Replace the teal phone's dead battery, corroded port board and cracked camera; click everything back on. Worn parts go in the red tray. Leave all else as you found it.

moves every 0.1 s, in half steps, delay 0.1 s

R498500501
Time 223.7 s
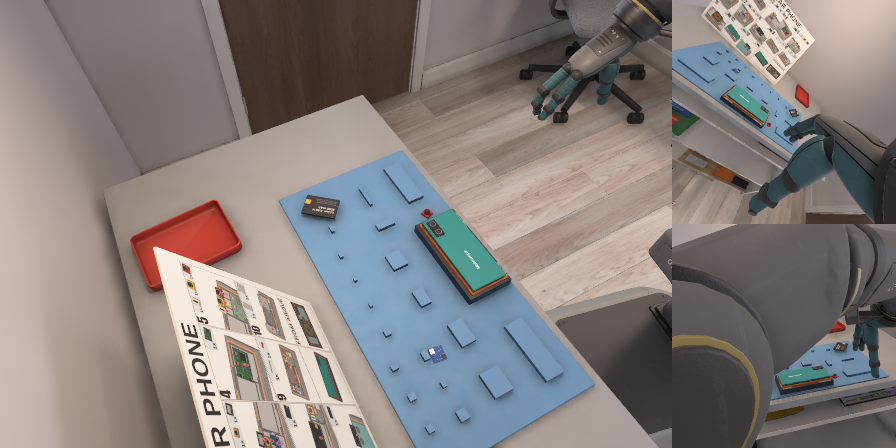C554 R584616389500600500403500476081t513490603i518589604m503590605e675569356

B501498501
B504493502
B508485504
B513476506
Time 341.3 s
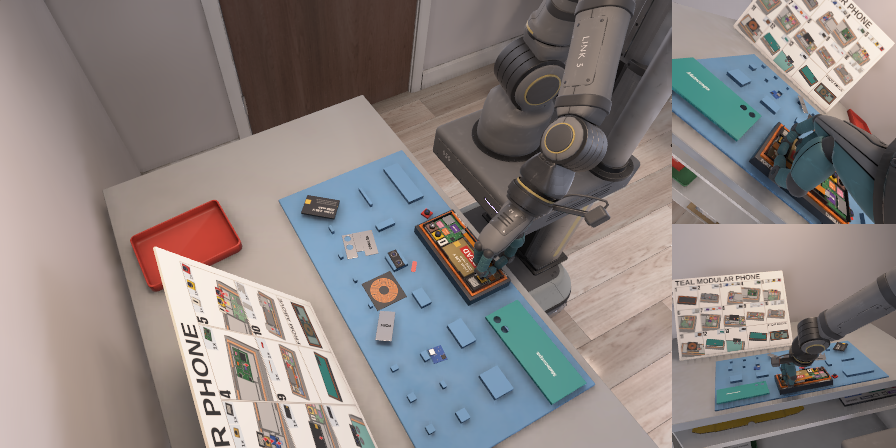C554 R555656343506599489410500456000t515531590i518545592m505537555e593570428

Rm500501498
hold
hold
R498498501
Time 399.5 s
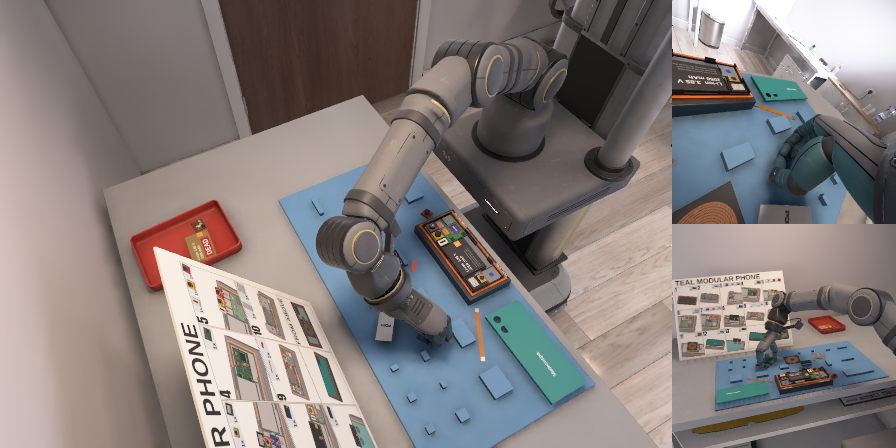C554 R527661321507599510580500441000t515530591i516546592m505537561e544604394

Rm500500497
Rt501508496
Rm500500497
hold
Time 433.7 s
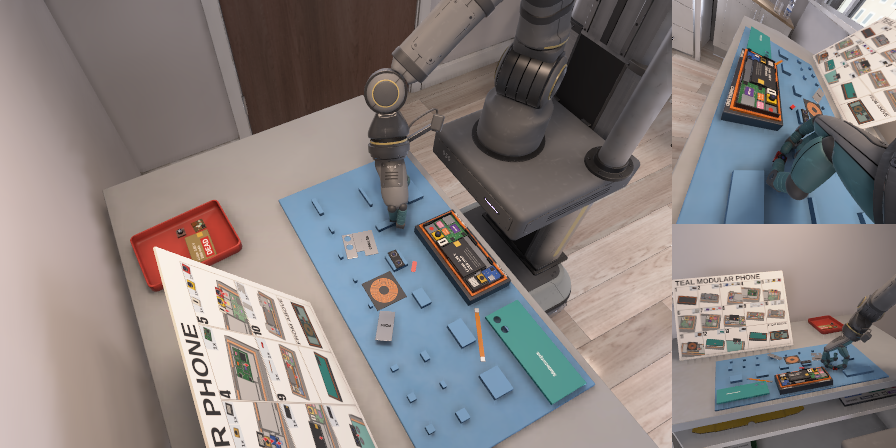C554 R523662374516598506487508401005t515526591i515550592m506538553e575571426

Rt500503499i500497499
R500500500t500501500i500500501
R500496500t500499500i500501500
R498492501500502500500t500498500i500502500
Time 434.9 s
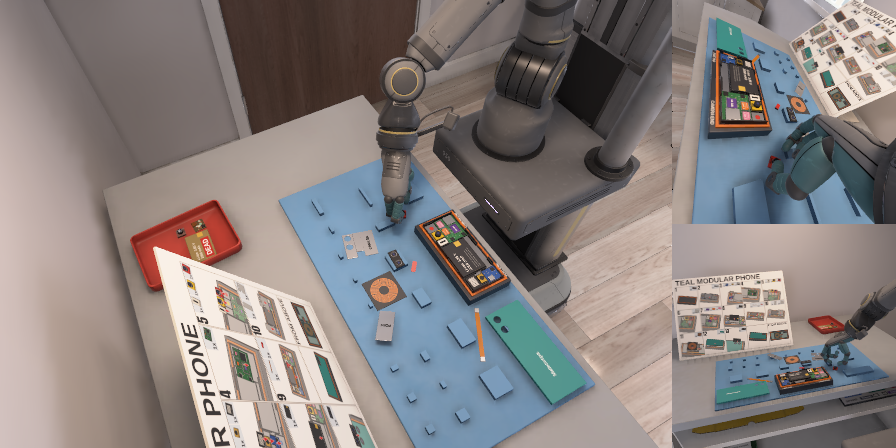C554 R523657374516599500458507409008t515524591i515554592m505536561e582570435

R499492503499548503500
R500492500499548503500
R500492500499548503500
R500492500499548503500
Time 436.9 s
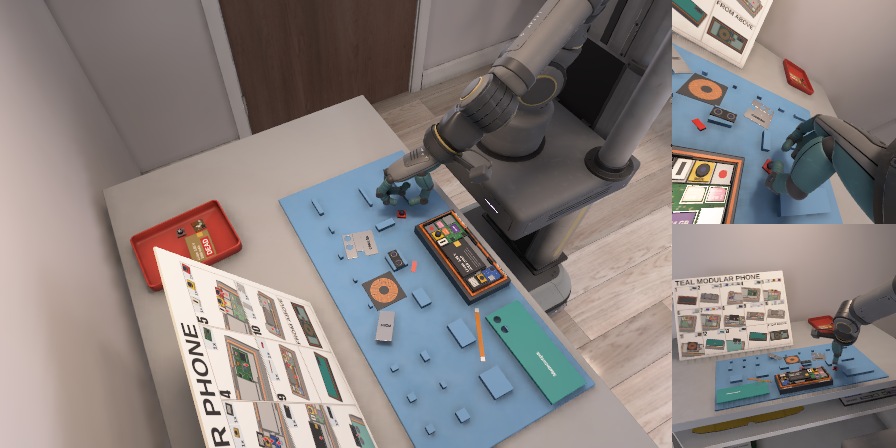C554 R523654374499599488400500506008t515525591i515554592m505537562e602572427

hold
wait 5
R498512501500502500500
R498524501500504500500
R498532501500506500500
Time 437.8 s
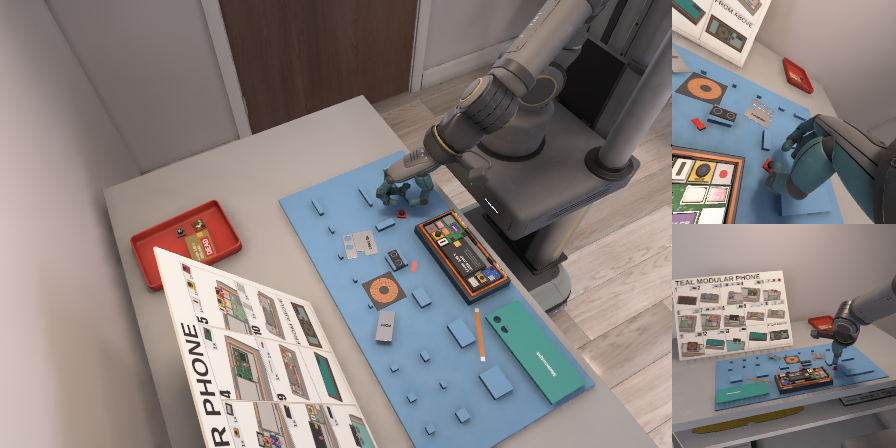C554 R523656374499599488400500507008t515525591i515554592m505537562e601572427

R498532501500506500500
R498526501
R498520501
R498514501
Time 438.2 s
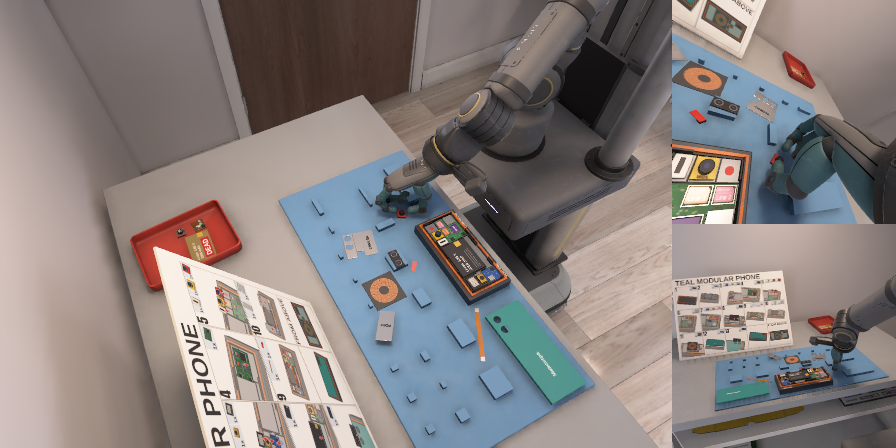C554 R523660374499599488401500510008t515525591i515554592m505537562e599572424

R498510501
hold
hold
hold
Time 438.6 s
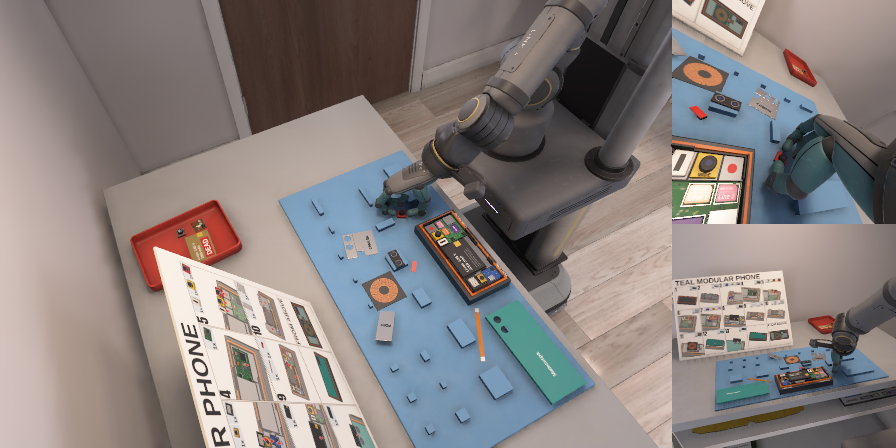C554 R523662374499599488401500510008t515525591i515554592m505537562e598572424

hold
Rt500505500i500494500
hold
Ri501494500
Rt500498499i500499499
Rt500501498i500497498m500500499
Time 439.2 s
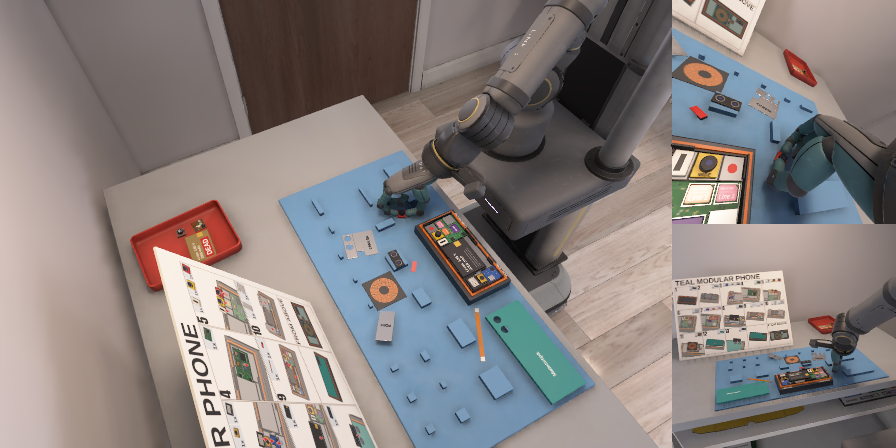C554 R523661374499599488401500510004t515527591i515550593m505537562e598572424

Rt501504497i501495497m500500497
Rt501506497i501494497
Rm500500497
Rt500507497i501493497m500500497
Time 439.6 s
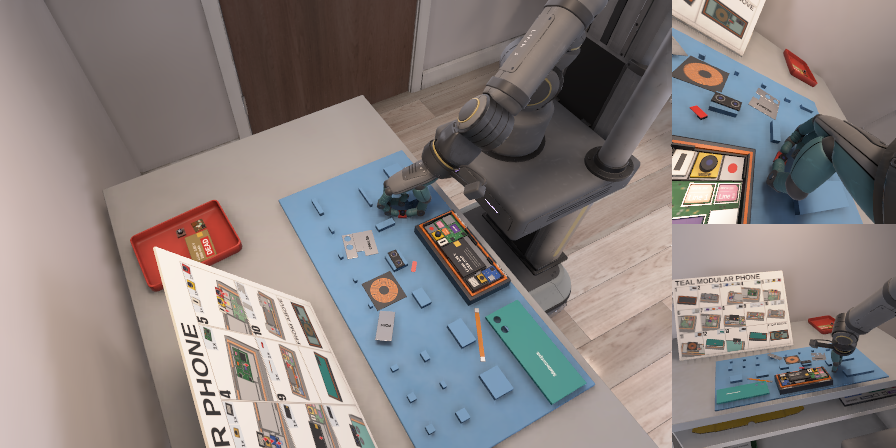C554 R523662374499599488401500510004t515526590i515550592m505537560e598572424

hold
Rm500500497
hold
hold
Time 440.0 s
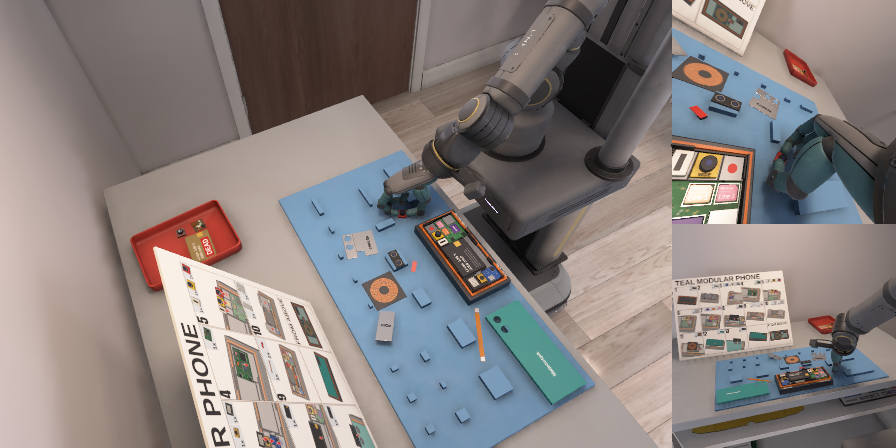C554 R523661374499599488401500510004t515526591i515549592m505537556e598572424

R498498501m500500498
R498494501
R498488501
R500482500m500501498
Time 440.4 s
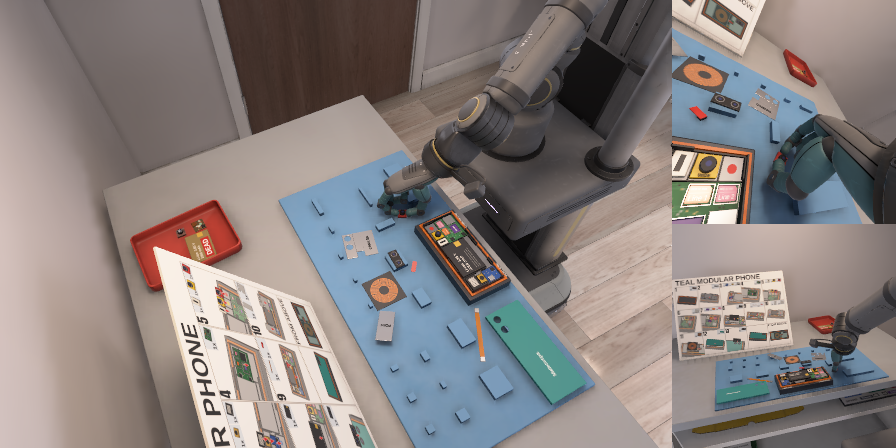C554 R523661374499599488400500510004t515526591i515549592m505537554e599572424

R498476501
R498472501
R498468501
R498468501
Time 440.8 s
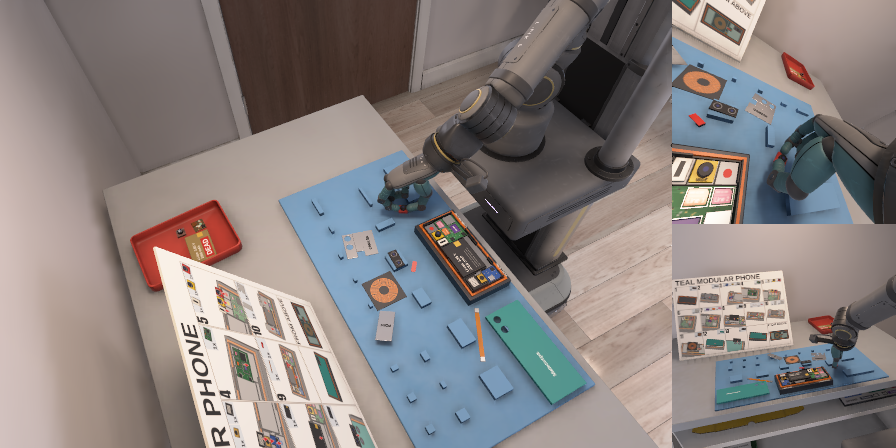C554 R523657374499599488401500510005t515526591i515549592m505538552e601572426

R498476501
hold
hold
hold
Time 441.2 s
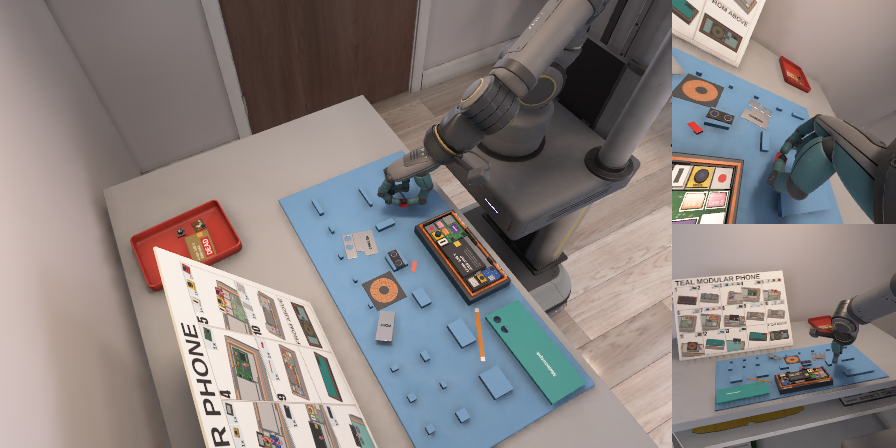C554 R523654374499599488401500510005t515526591i515549592m505538552e602572427

hold
R501478497500492500500
R506460494498482501500
R517454482496468501500
R528464469496460499500
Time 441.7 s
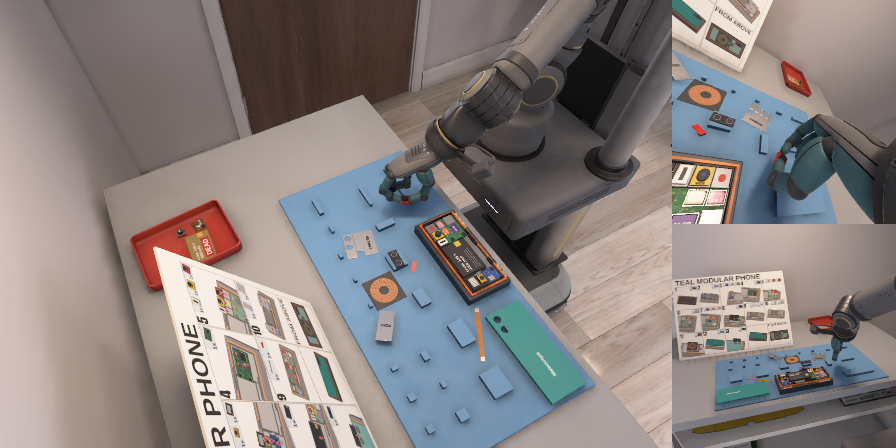C554 R525648372500599487400499499005t515526591i515549592m505538552e604573430

R535480460496454499500
R538492455496452499500
R538508457496452499500
R533524461496454499500
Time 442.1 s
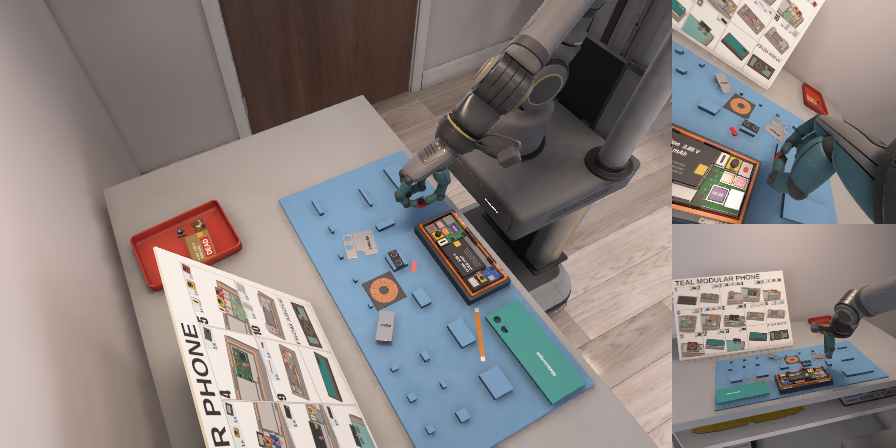C554 R531647366503599485403499476005t515526591i515549592m505538552e604572435

R524536473497462497500
R512540485497474499500
R504532494497486499500
hold
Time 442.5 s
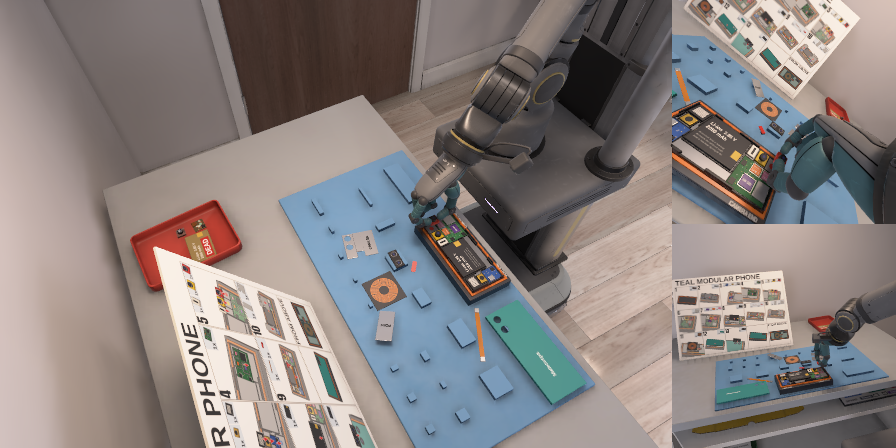C554 R534653362506599485409499459005t515526591i515549592m505538552e599571436

hold
hold
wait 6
R498504501500498500500
R496510501
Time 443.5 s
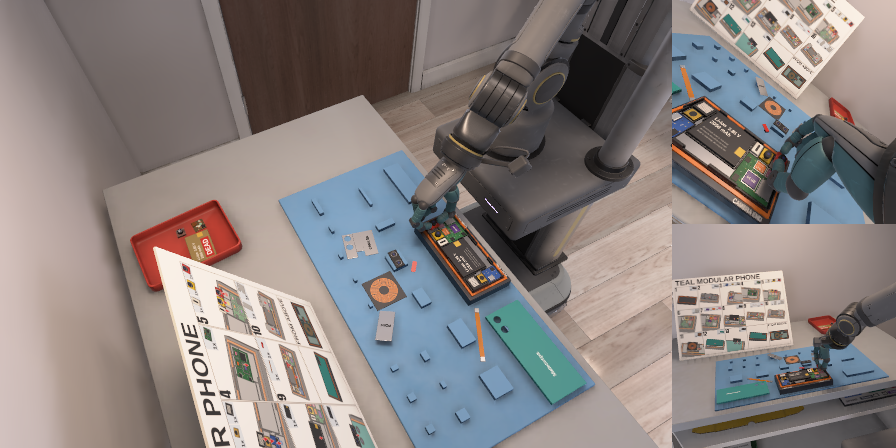C554 R534654362507599484409499458005t515526591i515549592m505538552e599571436

R496512501
R496512501502500499500
R499508503
R499506503
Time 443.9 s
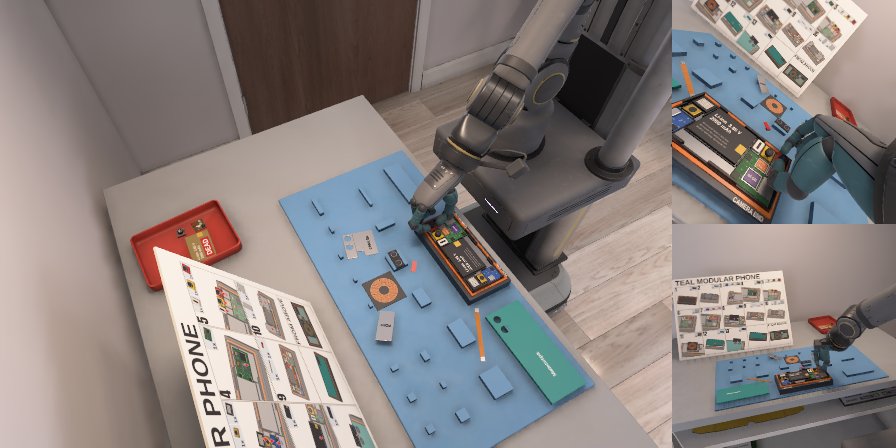C554 R534655362507599485409500458005t515526591i515549592m505538552e598571435

hold
hold
R496502501
hold
R498504501
